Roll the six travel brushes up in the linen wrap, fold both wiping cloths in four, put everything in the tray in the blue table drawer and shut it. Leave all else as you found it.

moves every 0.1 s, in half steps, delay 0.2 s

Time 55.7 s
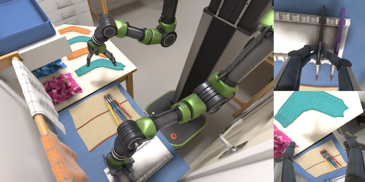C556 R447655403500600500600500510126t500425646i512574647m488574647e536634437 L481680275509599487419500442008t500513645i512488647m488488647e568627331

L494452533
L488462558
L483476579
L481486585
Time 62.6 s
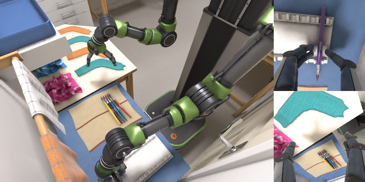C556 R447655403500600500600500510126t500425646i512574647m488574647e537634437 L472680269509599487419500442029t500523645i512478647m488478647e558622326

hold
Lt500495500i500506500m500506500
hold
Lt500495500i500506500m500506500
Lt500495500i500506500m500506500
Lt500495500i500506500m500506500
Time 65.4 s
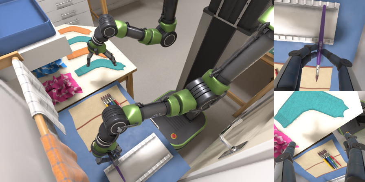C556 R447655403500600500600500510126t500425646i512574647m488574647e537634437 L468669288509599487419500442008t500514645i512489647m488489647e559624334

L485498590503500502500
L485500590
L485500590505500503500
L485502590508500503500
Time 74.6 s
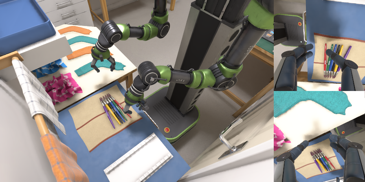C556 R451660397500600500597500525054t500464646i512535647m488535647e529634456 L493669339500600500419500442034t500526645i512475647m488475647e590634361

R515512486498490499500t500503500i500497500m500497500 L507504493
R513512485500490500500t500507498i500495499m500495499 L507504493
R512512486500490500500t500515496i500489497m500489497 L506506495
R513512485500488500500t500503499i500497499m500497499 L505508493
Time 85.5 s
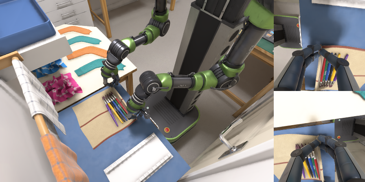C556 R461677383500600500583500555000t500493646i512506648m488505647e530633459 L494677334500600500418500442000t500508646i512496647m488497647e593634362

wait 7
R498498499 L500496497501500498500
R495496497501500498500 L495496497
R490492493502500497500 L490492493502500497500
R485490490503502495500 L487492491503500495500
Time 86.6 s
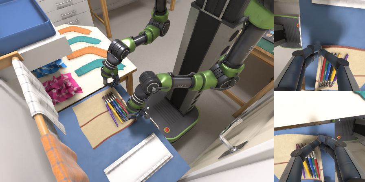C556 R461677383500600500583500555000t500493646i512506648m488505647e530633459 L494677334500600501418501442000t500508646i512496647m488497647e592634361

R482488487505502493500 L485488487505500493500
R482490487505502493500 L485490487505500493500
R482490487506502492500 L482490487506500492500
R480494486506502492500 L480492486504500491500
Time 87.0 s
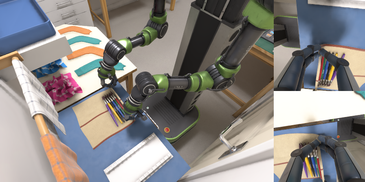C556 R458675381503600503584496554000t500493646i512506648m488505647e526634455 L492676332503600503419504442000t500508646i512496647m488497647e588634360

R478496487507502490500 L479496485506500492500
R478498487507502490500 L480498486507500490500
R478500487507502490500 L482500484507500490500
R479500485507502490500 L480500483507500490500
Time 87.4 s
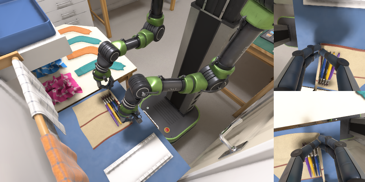C556 R454675378510599507584488553000t500493646i512506648m488505647e519634447 L488675329510599507419512443000t500508646i512496647m488497647e578634358

R479502485507504490500 L480502483507500490500
R479502485507504490500 L479502485507500490500
R480502486509504491500 L479504485507500490500
R479502488509502491500 L479504485507500490500
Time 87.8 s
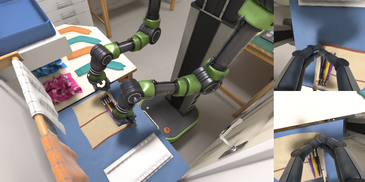C556 R450675375516598511584480551000t500493646i512506648m488505647e513633440 L484675326516598512420520443000t500508646i512496647m488497647e570633355

R479502488509502491500 L482504484505500489500
R479502485507502490500 L480502486507500490500
R480502486507502490500 L480502486507500490500
R482504487507502490500 L482502487507500490500
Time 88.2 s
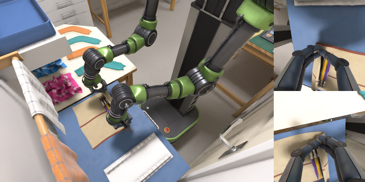C556 R446676373522596516583473548000t500493646i512506648m488505647e509632435 L480676324522596515421527444000t500508646i512496647m488497647e564631353

R485502490505502493500 L486502488
R490500493503502495500 L491500491503498495500
hold
L500498500
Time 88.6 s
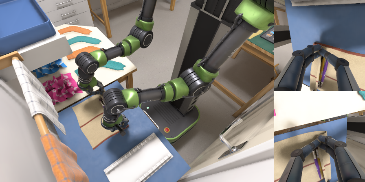C556 R443677370528594519582466546000t500493646i512506648m488505647e502630429 L477677321527594520423534445000t500508646i512496647m488497647e556628349

hold
hold
hold
R496500499501500498500 L500500497501500498500
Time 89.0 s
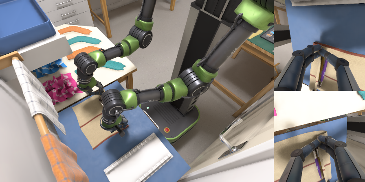C556 R443676370528594520582466546000t500493646i512506648m488505647e502629429 L477677321528594520424534445000t500508646i512496647m488497647e556628349

R493500495 L496500495
R489500492505502496500 L490500490503500495500
R485500490506502495500 L484500488505500493500
R479500488506502492500 L480500486506500492500
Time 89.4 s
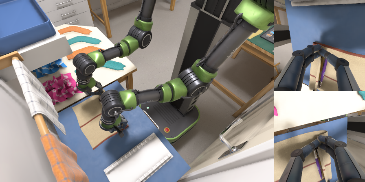C556 R442677370529594520582465545000t500493646i512506648m488505647e501629428 L476677321529594521424535445000t500508646i512496647m488497647e555628349

R479502488507502490500 L480502486506500492500
R479506488507502490500 L482506484507500490500
R482510487507500490500 L483510486507500490500
R485514490506500492500 L486512488507500490500
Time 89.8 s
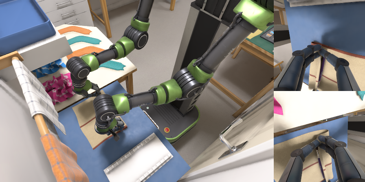C556 R439677367534591524580458543000t500493646i512506648m488505647e496626423 L473677319533591524426541447000t500508646i512496647m488497647e549625346

R487514491506500492500 L487514491506500492500
R491512496506500495500 L490512493505500493500
R492506497505500496500 L493508495503500495500
R498504499
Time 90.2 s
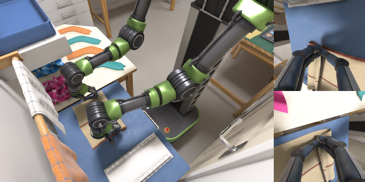C556 R436680365540587528578451540000t500493646i512506648m488505647e489622417 L469680316540587529429549449000t500508646i512496647m488496647e540620342

hold
hold
hold
hold
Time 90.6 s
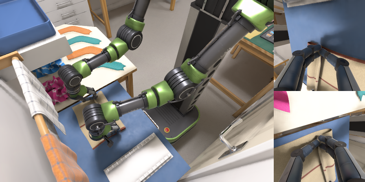C556 R435681365541587529577450540000t500493646i512506648m488505647e488621416 L469681316541586530430550450000t500508646i512496647m488496647e539619341

hold
hold
hold
hold
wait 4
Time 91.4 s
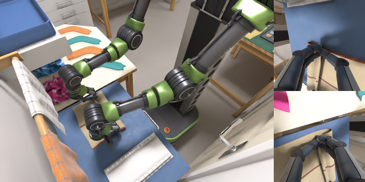C556 R435681365541587529577450540000t500493646i512506648m488505647e488621416 L469681316541587530430550450000t500508646i512496647m488496647e539619341

hold
hold
hold
hold
hold
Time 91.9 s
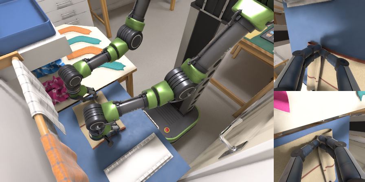C556 R435681365541587529577450540000t500493646i512506648m488505647e488621416 L469681316541587530430550450000t500508646i512496647m488496647e539619341

hold
hold
hold
hold
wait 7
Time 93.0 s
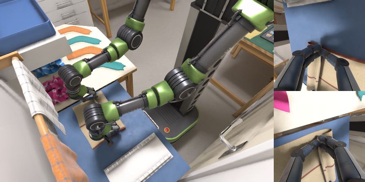C556 R435681365541587529577450540000t500493646i512506648m488505647e488621416 L469681316541587530430550450000t500508646i512496647m488496647e539619341

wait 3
Rt500515492i500488494m500490495 L503498500t500486493i500509495m500511494
Rt500504496i500498497m500500498 Lt500497497i500499498m500500497
Rt500492499i500509499m500510500 Lt500508500i500489500m500489499
Rt500488500i500512499m500512500 Lt500511500i500487500m500486499
Rt500487501i500513500m500513501 Lt500513501i500487501m500486500
R502498501t500493500i500507500m500507500 Lt500506501i500493501m500492501
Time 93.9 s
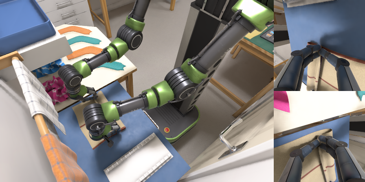C556 R435681365540587529577450540000t500492645i512507646m488507646e488621416 L469681316541587529430550450000t500509644i512493646m488494646e539619341

Rt500498500m500503500 Lt500502500i500498500m500497500
hold
R502496501 Lm500501500
Ri500499500 L502498501
R502496501 L502496501
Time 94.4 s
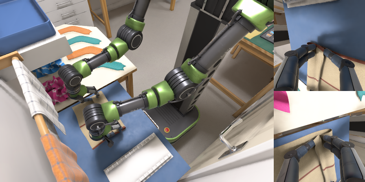C556 R435681365540587529577450540021t500481645i512518646m488518646e488621416 L469681316541587529430550450020t500519645i512482646m488482646e539619341

R502496501 L502494501
R502494501 L502494501
R502492501 L502494501
L502494501
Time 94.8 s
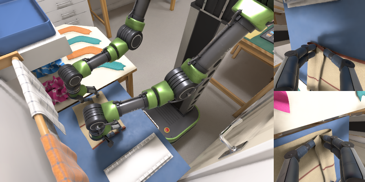C556 R435680365541587529577450540020t500481645i512518646m488518646e488621416 L469680316541587529430550450020t500519645i512482646m488482646e539619341

hold
hold
hold
R500494500497500500500t500495500i500506500m500505500 L502494501499500502500t500506500i500494500m500494500
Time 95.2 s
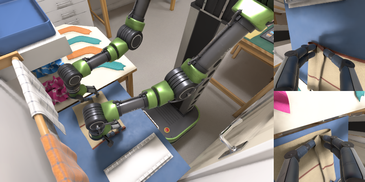C556 R435679365540587529577450540020t500481645i512518646m488518646e488621416 L469680316541587530430550450020t500519645i512482646m488482646e539619341

R500488500496500502500t500486500i500514500m500513500 L500488500498500503500t500514500i500486500m500486500
R500480500497498505500t500479500i500522500m500521500 L500480500497500505500t500521500i500478500m500478500
R501474498494498508500t500474500i500526500m500526500 L500476500494500508500t500525500i500474500m500474500
R504472498492498511500 L499472502492500511500t500519500
R508474496489498512500 L499474509491500513500
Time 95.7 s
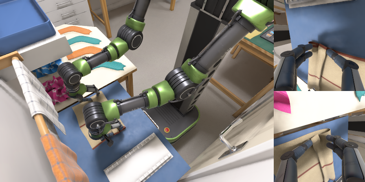C556 R435677365539588528578453541051t500465646i512533646m488533647e489622417 L469678316539588528429548449052t500535645i512467647m488467647e541620342

R512478494488496514500i500505500 L498478516490500515500
R516484492487494515500 L498484520488500516500
R519488491488494516500 L498488523488500516500
R521492491488496516500 L497490525487500518500
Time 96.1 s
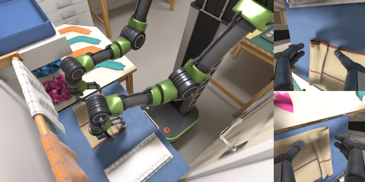C556 R435673364532592523580461545080t500451646i512548646m488548647e492624420 L468674317532592523425540447081t500550645i512452646m488452647e544622344

R523492489488496516500 L499492526488500516500
R524494490486496517500 L499494526488500516500
R523494492486494517500 L497494528488500516500
R523494492486494517500 L497496528487500518500
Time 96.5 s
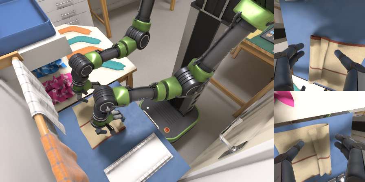C556 R439672362522596517582473550081t500450646i512549647m488548647e499627424 L467672321522596516422527444082t500550645i512452646m488452646e550626348

R523494489488494516500 L497496528487500518500
R523496489488496516500 L499494526487500518500
R523496489487496515500 L497494525488500516500
R520496492488496514500 L498494523490500515500
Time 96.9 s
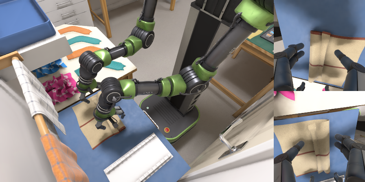C556 R442671360511599509582486555082t500450646i512549647m488548647e505630429 L466671325512599508420514442082t500550645i512452646m488452646e556629352

R516496494489496512500 L499496519492500511500
R512496496493498510500 L500498514494500508500
R507498497
L500498503498500503500
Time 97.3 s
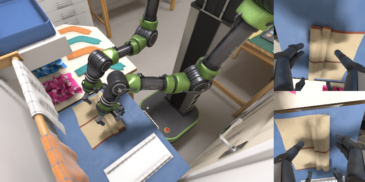C556 R445670358502600502582497558082t500450646i512549647m488548647e510632434 L465671329502600502419503442082t500550645i512452646m488452646e562631355

hold
hold
hold
R503502502 L503502502
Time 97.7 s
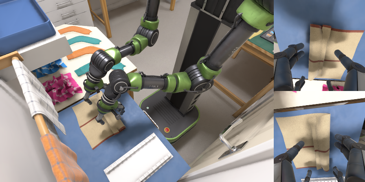C556 R446670357500600500582500558082t500450646i512549647m488548647e511632435 L465671330500600500419500442082t500550645i512452646m488452646e563631356

R502506501 L503508502
R502514501 L502516501
R502520501 L502520501
R503526502 L502524501
R503528502 L502526501
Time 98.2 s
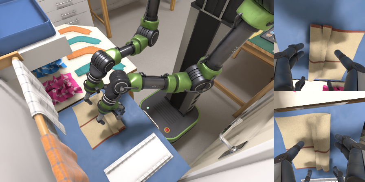C556 R446671357500600500582500558082t500450646i512549647m488548647e511632435 L465672330500600500419500442082t500550645i512452646m488452646e563631356

R502528501 L502528501
R502528501 L502526501
R502526501 L503526502
R502524501 L502524501
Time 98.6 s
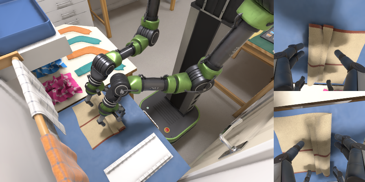C556 R446677357500600500582500558082t500450646i512549647m488548647e512633436 L465677330500600500419500442082t500550645i512452646m488452646e564631356

R502520501 L502520501
R502514501 L502514501
hold
hold
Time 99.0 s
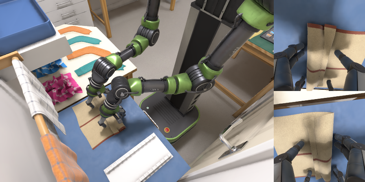C556 R446681357500600500582500558082t500450646i512549647m488548647e512633437 L465682330500600500419500442082t500550645i512452646m488452646e564631356

hold
Rt500504500i500496500m500496500 Lt500496500i500505500m500505500
Rt500505500i500495500m500495500 Lt500495500
Ri500495500m500495500 Lt500495500i500505500m500505500
Rt500505500i500495500m500495500 Lt500495500i500505500m500505500
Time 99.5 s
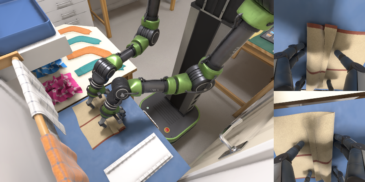C556 R446682357500600500582500558078t500452646i512547647m488547647e512633437 L465682330500600500419500442078t500548645i512453646m488454646e565631356

Rt500505500i500495500m500495500 Lt500495500i500505500m500505500
Rt500505500i500495500m500495500 Lt500495500i500505500m500505500
Rt500505500i500495500m500495500 Lt500495500i500505500m500505500
Rt500505500i500495500m500495500 Lt500495500i500505500m500505500
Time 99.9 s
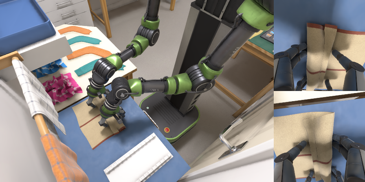C556 R446682357500600500582500558067t500458646i512541647m488541647e512633437 L465682330500600500419500442066t500542645i512459646m488459646e565631356

Rt500505500i500495500m500495500 Lt500495500i500505500m500505500
Rt500505500i500495500m500495500 Lt500495500i500505500m500505500
Rt500505500i500495500m500495500 Lt500495500i500505500m500505500
Rt500505500i500495500m500495500 Lt500495500i500505500m500505500
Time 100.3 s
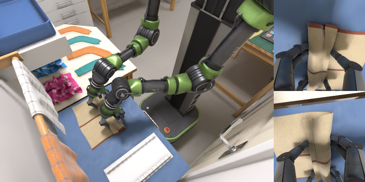C556 R446682357500600500582500558056t500463646i512536647m488536647e512633437 L465682330500600500419500442055t500537645i512465646m488464647e565631356

Rt500505500i500495500m500495500 Lt500495500i500505500m500505500
Rt500505500i500495500m500495500 Lt500495500i500505500m500505500
Rt500506500i500495500m500495500 Lt500500499i500505500m500505500
Ri500495500m500494500 Lt500501500i500505500m500505500
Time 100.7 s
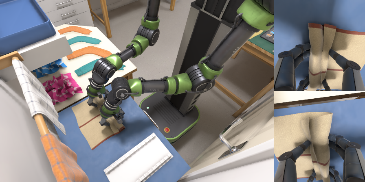C556 R446682357500600500582500558047t500468646i512531647m488532647e512633437 L465682330500600500419500442047t500532646i512469647m488468647e565631356

Rt500501500i500494500 Li500505500m500506500
Rt500500499m500494499 Li500506500m500506500
Ri500494499m500493499 Lt500499500m500506500
Ri500493499 Lt500499500i500506500m500507500
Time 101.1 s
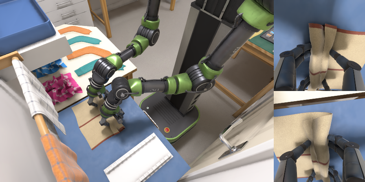C556 R446682357500600500582500558045t500468646i512529647m488530647e512633437 L465682330500600500419500442047t500535646i512472647m488470647e565631356

Rt500501500m500494500 Li500507499m500507499
Rt500501500i500494500 Lt500499500i500507499m500508499
Rt500501500i500494500m500494500 Lt500499500i500507499m500508499
Ri500494499m500493499 Lt500499499i500507499
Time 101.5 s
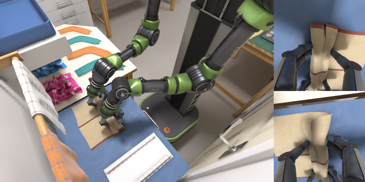C556 R446682357500600500582500558044t500465646i512525647m488527647e512633437 L465682330500600500419500442046t500537646i512475647m488474648e565631356

Rt500501500i500493499m500493499 Lt500499499i500507499m500502499
Rt500501500i500493499m500493499 Lt500499499
Rm500493499 Lt500499500i500507499m500501499
Rt500501499i500494499m500493499 Lt500497500i500504499m500504499
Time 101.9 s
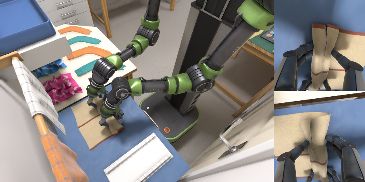C556 R446682357500600500582500558043t500464646i512523647m488524647e512633437 L465682330500600500419500442046t500540645i512478647m488476647e565631356

Rt500501499i500493499m500493499 Lt500493500i500506498m500506499
Rt500501499
Rt500501500m500493499
Rt500501500i500494499m500493499 Lm500505499
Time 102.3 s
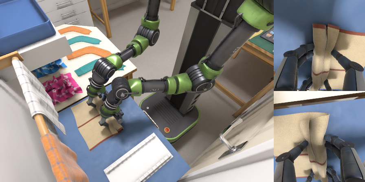C556 R446682357500600500582500558042t500461645i512519647m488521647e512633437 L465682330500600500419500442044t500540645i512479647m488478647e565631356

Rt500501500
Rt500501500i500494500m500493499 Lt500494499
Rt500501500m500493499
Rt500501500i500494500m500493499
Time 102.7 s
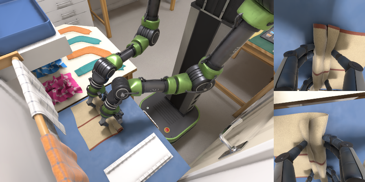C556 R446682357500600500582500558042t500458645i512516647m488518648e512633437 L465682330500600500419500442043t500539645i512480647m488479647e565631356

Rt500501500i500493499m500492499
Rt500501500i500493499m500492499
Rt500501500i500493499m500492499
Rt500501500i500493499m500497498
